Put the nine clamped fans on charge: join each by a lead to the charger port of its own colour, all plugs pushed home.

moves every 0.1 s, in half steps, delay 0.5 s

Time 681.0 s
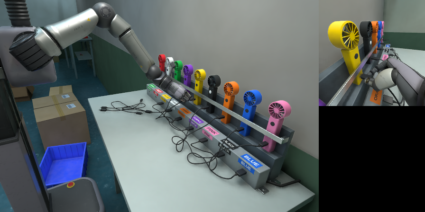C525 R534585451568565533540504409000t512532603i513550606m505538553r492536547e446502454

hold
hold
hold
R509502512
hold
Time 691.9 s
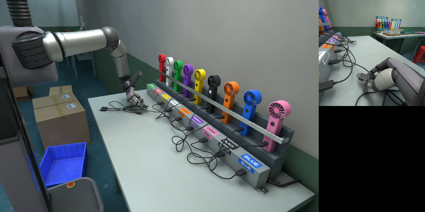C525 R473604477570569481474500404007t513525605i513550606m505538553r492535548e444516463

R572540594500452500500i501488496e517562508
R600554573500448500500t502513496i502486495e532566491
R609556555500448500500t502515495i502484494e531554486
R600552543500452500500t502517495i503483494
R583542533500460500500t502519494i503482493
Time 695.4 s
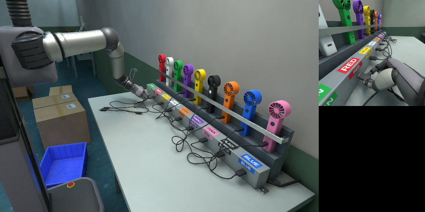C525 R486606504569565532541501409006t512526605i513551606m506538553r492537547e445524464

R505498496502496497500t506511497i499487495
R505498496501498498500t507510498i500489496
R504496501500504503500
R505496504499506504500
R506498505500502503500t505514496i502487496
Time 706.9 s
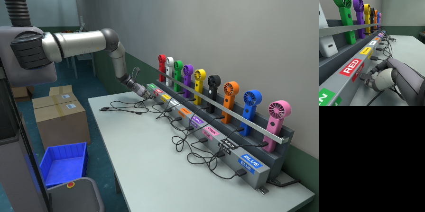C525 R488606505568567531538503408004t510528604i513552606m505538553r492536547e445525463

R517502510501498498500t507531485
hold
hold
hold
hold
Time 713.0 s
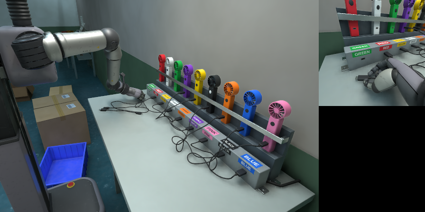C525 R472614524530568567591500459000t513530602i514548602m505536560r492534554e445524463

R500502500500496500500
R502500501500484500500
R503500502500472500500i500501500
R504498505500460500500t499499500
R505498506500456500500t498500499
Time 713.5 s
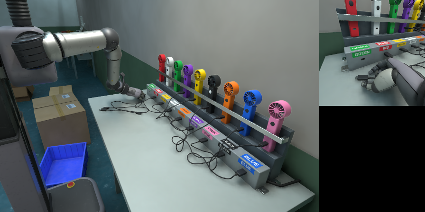C525 R472613523530568567591500459014t513520605i513558606m506536562r492534556e445524463

R505496506500456500500i500500499
R505496504499460502500t499501499i500499499
R502498501497472500500t500502500i500499500
R500498500
hold
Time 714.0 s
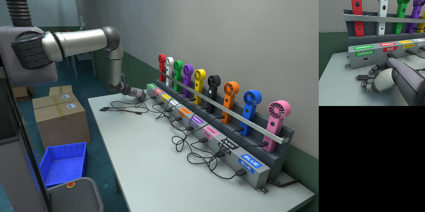C525 R472613524516568572598500478015t513519605i513558606m506536562r492534556e447522461

hold
hold
R503498502503486500500
R504498505503472500500
R506498505503460500500
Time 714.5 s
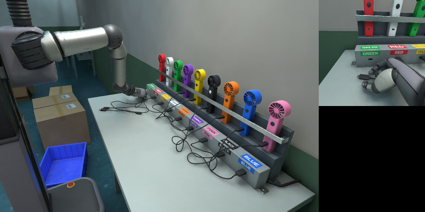C525 R473613525502568573600500497013t512521605i513558606m506536562r492534556e450520457

R506498505500460500500
R504498501500470500500
hold
hold
hold
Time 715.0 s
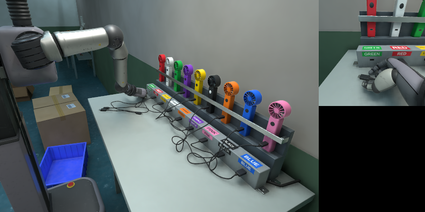C525 R473613526493568573600500509012t512522605i513557606m506536562r492534556e452521454

hold
R499502502498498499500i500499500
R499504502t501505499i501494499r500500499
R498506503t500503500i500496500
R499506502500498500500t500505500i500495500
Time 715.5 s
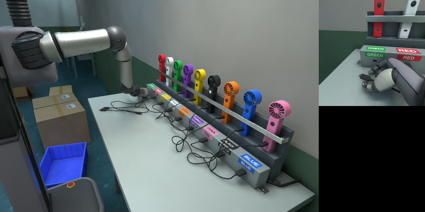C525 R473613526484568572598500522012t512522605i513557606m506536562r492534556e455522450

Ri500496500
Rt499504500i500495500r500500501
Rt499505500i501494500
Rt499505500i501494500
Rt499503499i500496499
R496502502t499508497i501491497r500500499
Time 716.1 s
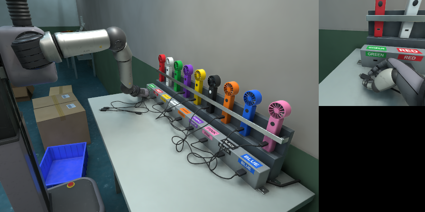C525 R473613526483568571597499523007t514525605i513553606m506536562r492534555e455522451

R496500502t500512496i502487495m500500497r500500497
Rt500514496i502486495
hold
Rt499509498i501490497m500500497r500500498
Rt500510497i502489496r500500498
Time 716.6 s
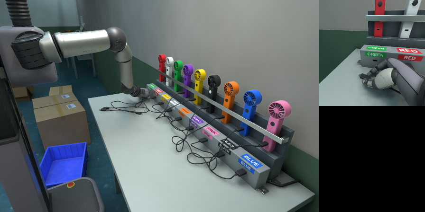C525 R474613526483568572597499523003t514527605i513550606m506536562r492534556e455523450

Rt500512496i502488495m500500497r500500498
Rt500513496i502487495m500500497r500500498
Rr500500498
R500490497500506500500t500512496i502488496m500500498r500500498
R502472494500518500500t500511496i502489496m500501498r500501498
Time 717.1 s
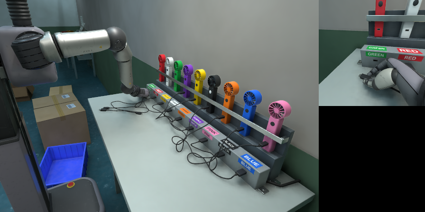C525 R473613526483568571597500524002t514528605i513549606m506536557r492534552e455522451

R508446486500534500500t500509497i502490497
R517422475500552500500t500506498i501493498m500501500
R523414463498564499500t500505499i501494498m500500502r500501500
R528420453498570499500r500501501
R533430450498572499500t501507499i501493498
R537440448500572500500t501508498i501492498
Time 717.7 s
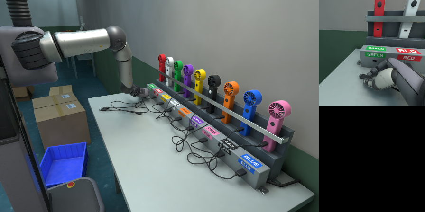C525 R474611526487568572598500518002t513528605i513549606m506537554r492534549e453518452

R540446450500572500500t501509497
R543450453500572500500t501509497i501490497m500500499r500500499
R551456466500574500500t501509497
R559464482500574500500
R560476497499568502500t501507498i501492497
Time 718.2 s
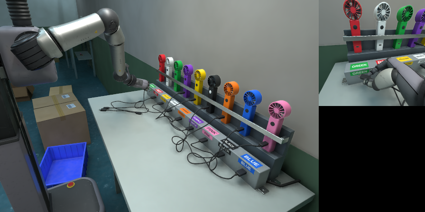C525 R481595517520568570596500472003t513528605i513549606m506537555r492535549e446503455

R554488511499560502500t501505499i501494498m500500501r500500501
R542494517499548502500
R531498516500536500500m500500502r500499502
R519498512500524500500
hold
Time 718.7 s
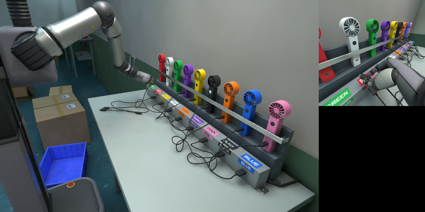C525 R493586509553568551569500428002t513528605i513549606m506537554r492536548e444503457

R503498502
hold
hold
hold
hold
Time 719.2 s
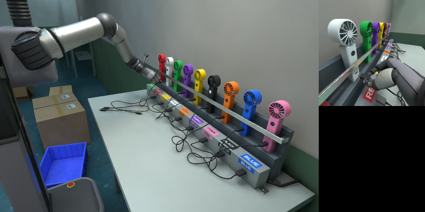C525 R501585511565569532544500410003t513527605i513549606m506537556r492535550e443512462

hold
R498496499
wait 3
R500498503497504500500
R504498505496508502500
R504498505
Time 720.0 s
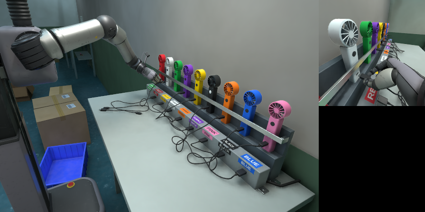C525 R501585511565569532544500410003t513527605i513549606m506537556r492535550e443512462

R505498504499506502500
hold
R502498501
R502498501t502507498m500500501
hold
R502498501
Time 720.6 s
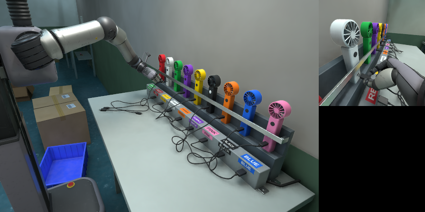C525 R502585512566570528541499409003t513527605i513549606m506537556r492535550e443514464

hold
hold
hold
R500500500507502498500
R500500500511506496500
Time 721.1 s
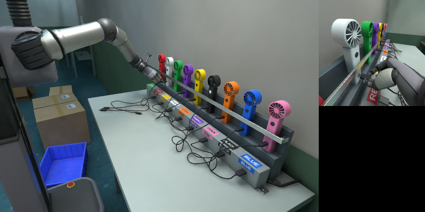C525 R503585512566570528540499408003t514528605i513549606m506537557r492535550e443515464

R499500502504508491500
R499500504493508490500i501493498
R499498504488504499500t501507498i501492497m500500499e501528508
R502496504491500508500t502508498i502491497m500500498r500501499
R506496499502496514500t502509498i502490497
R505498496509492512500t502510497i502489497m500500498r500501498
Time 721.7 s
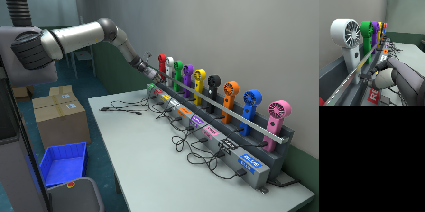C525 R503585512567568529538502408003t514528605i513549606m506537557r492535550e443515464

R501500498506496502500t502511497m500500498
R500502503499500492500i501489496m500500498r500501498
R499504504497502490500
R500502503502500494500
hold
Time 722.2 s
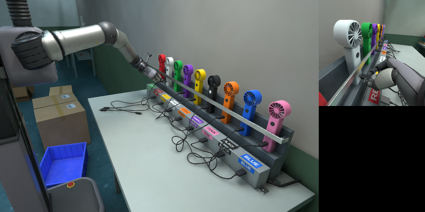C525 R503585512566570525537499407002t513528605i514549606m506537556r492535549e444517463

R503500500504500501500
hold
hold
hold
Rt503515495i503485494
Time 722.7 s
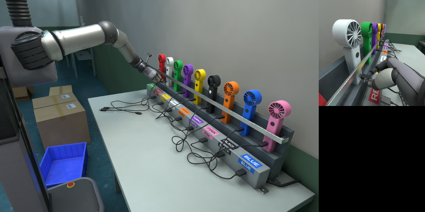C525 R503585513568568527538499407002t513528605i513549606m506537554r492536547e444517463

R503500502t503517494i503483493
R503500502502500501500m500501499
R505500504502502501500
hold
R505502504500500500500
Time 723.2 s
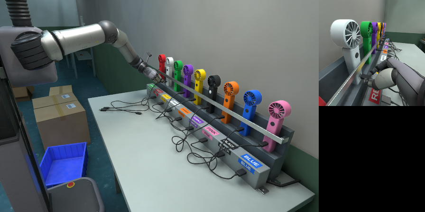C525 R503585512568568528537501407002t513528605i513549606m506537554r492536547e444517463

R505502504
hold
hold
R506500505t505523491i505478490
Rt505524490i505476489
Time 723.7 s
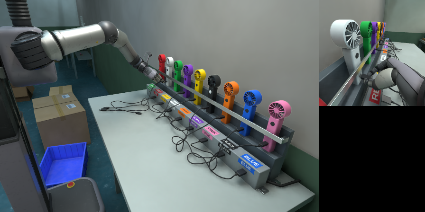C525 R503585513568568528536501407002t513529605i513548606m506538553r492536547e444518463

R506502505t505525489
R508502506503500500500i505476488
hold
R509502504
R509502504
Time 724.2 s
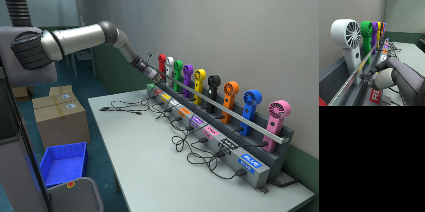C525 R504585513568568528537501407002t513529605i513548606m506538553r492536547e444518463

R511502506
hold
hold
Rt506523490
hold
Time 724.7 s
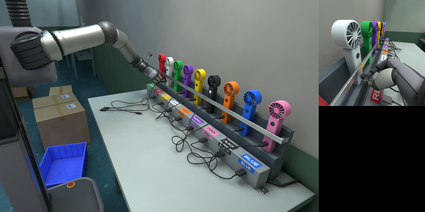C525 R504585513568568528537502407001t513530604i513549606m506538553r492536547e444518463

hold
Rt507527487i507470484
R510504507t507528486i507469483
hold
R512504507500498497500i507470483
R512504507
R514504508
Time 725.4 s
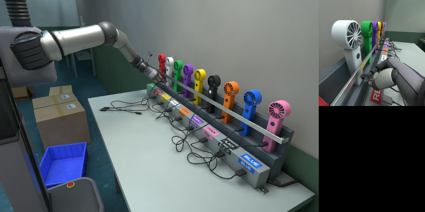C525 R504585513568568528537502407001t513530604i513549606m506538553r492536547e444518464

R514504508
hold
R511502508500500500500
R510502507
hold
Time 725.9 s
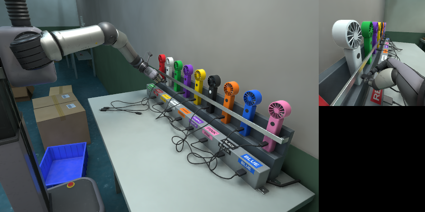C525 R504585513568567528537501407001t513530604i513549606m506538553r492536547e444519464

hold
hold
hold
R506502505
R504500501t505522491i505476489
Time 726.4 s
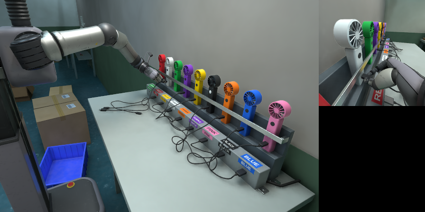C525 R505585513568567528537501407001t513530604i513549606m506538553r492536547e444520464

R503500500t502508498i502491498
R500498497t500499500i500501500
Rt500498500i500502500
R498498499t500497499i499503499
R496498499t500496499i499504499
R490492497t500491500i499508499m500498503r500498503
R480482493t500493501i500506500m500497504r500499504
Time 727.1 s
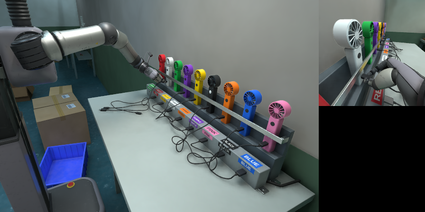C525 R505585513568567528537501407003t513529604i513550606m506538553r492536547e444519464

R471474488500498500500t500496501m500499504r500499504
R468476486498490503500m499500505r500499505
R468482483496478509500m499500505
R464486478492460514500m500500505r500499503
R456486472488446519500i500499500m500500502
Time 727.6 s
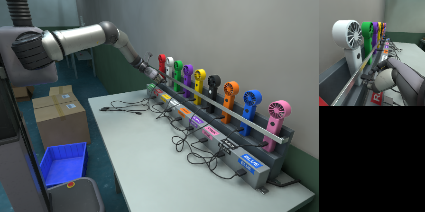C525 R504584513568567528537501407013t513521604i512558605m506536555r492535550e444517463

R447486467486436519500m500501501r500500501
R443488467484432518500m500501501
R440492470484430515500
R441498473485430514500
R439502474484428511500
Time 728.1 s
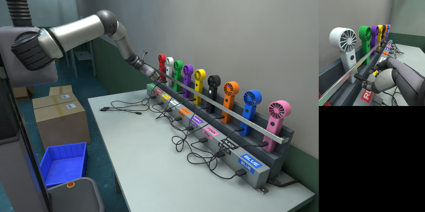C525 R497581509558573538554500416015t513520605i513559606m505536562r492534555e446504456

R441506475487428508500
R440510477486428505500
R438516479489428502500
R436518482492428501500
R436520482494426501500
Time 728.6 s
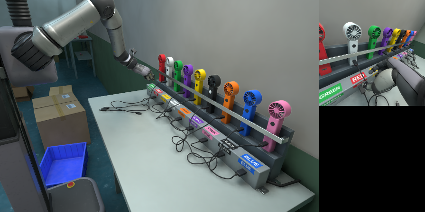C525 R484580503526582550588501453015t513520605i513558606m505537562r492534555e447491441

R436520482497426500500
R438520483500426500500
R438522483502428501500
R438522483503428502500
R438520483506428505500
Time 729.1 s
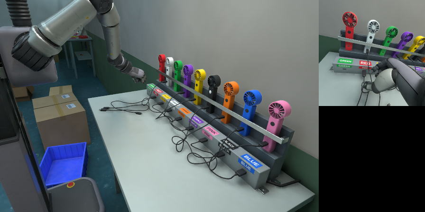C525 R470583499498587550600500504015t513520605i513558606m505537562r492534555e449488429

R436520485508426506500
R438522486510428507500
R440524487510428510500
R442528487510428513500
R444534485511428516500
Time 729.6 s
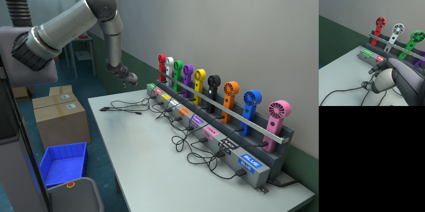C525 R456588495472586543584501554015t513520605i513558606m505537562r492534555e455495414

R446542485508430519500
R448548486509432522500
R454548491506440522500
R460544493504450521500
R471536495502462517500
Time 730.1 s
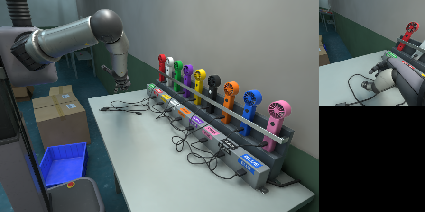C525 R443593491446580527545500589015t513520605i513558606m505537562r492534555e461513401

R477526497500472513500
R486514499
R493506500500492503500
hold
hold
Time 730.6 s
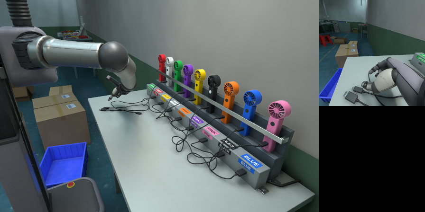C525 R434603488429570503505500600015t513520605i513558606m505537562r492534555e463532402

hold
hold
hold
R498500503
hold
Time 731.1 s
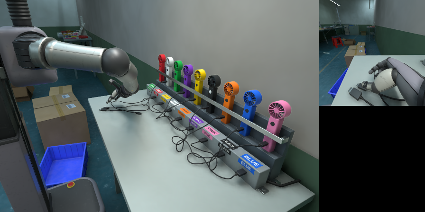C525 R432604488427568498497500600015t513520605i513558606m505537562r492534555e463535405

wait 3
R502510497498498499500t500502500i500499500
R506520492498494499500
R506530492t500501500
R503532492
R498532496500498500500
R492532497
R485522496
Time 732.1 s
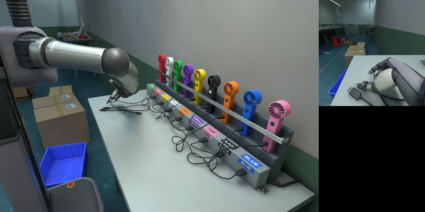C525 R433606487427568497496500600013t513521605i513558606m505537562r492534555e464535405

R482512494
R484504495
R490500497
hold
hold
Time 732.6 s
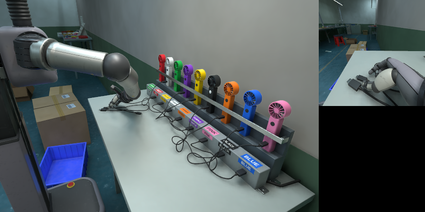C525 R432613486427568496494500600013t513522605i513557606m505537562r492534555e463540406

hold
R499500502500498500500t500503499i500497499
R499502502500496500500t501508498i501492498m500500498r500500499
R499504502t500505500i500495500m500499500r500500501
R499504502
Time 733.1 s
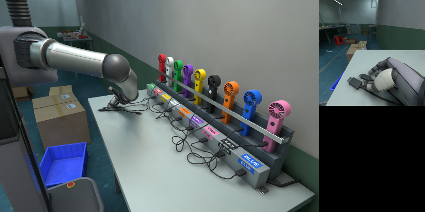C525 R430613485427568496494500600013t513522605i513557606m505537562r492534555e463540406

R499504502t499501501i499499501m500500501r500500501
Rt499503500i500496500
Rt499504500i500495500
Rt499501499i500498499
R498502499t500506498i501495498m500500499r500500499
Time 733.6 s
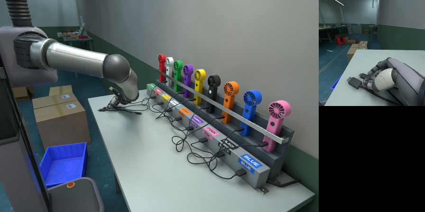C525 R431614485427568494492500600004t514527604i513552605m505536562r492534556e463540407

Rt500510496i502491496m500500497r500500497
R498500499t500512496i502489496
R497498500m500500497
Rt500509497i501492497m500500497r500500498
Rt499505499i500495499r500500498
R499498502t500504499i500496499m500500497r500500498
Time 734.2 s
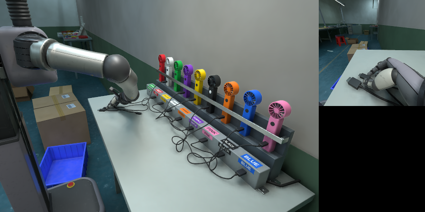C525 R431614485427568494492500600002t514528604i514550605m506537561r492534555e463540407

Rr500500498
Rr500501498
hold
R504492501500506500500
R514480498500518500500t500504499i500496499m500500501
